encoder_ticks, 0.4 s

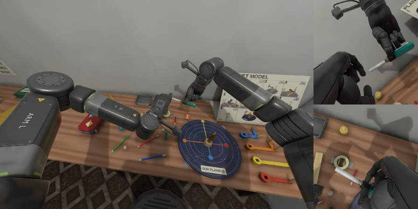R joints 87 25 -68 76 78 -89 66, 566 -67 153, -45 36 -82, 84 -13 -52, 4, tips 18 33 107, 18 59 109, 7 45 63, -10 43 56, -21 42 51. L joints 103 28 -117 123 -2 -78 107, 535 20 166, 66 -12 -74, -71 24 -67, 12, tips 17 -27 106, 18 -65 107, 6 -44 74, -10 -40 66, -21 -39 60. Torso joints 214. Head 9 38. Camera 139 13 553, 70 12 -70, 15 -99 -2
3037,2328,1269,2912,2940,1030,2802,4,18,33,107,18,59,109,7,45,63,-10,43,56,-21,42,51,3223,2367,720,3447,2030,1165,3270,12,17,-27,106,18,-65,107,6,-44,74,-10,-40,66,-21,-39,60,214,2146,2477

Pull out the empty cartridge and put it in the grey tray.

3038,2328,1269,2912,2941,1030,2803,0,21,58,89,24,36,91,7,45,63,-10,43,56,-21,42,51,3190,2374,701,3389,1871,1177,3323,9,17,-29,106,18,-64,108,6,-43,74,-10,-40,66,-21,-39,60,214,2146,2477
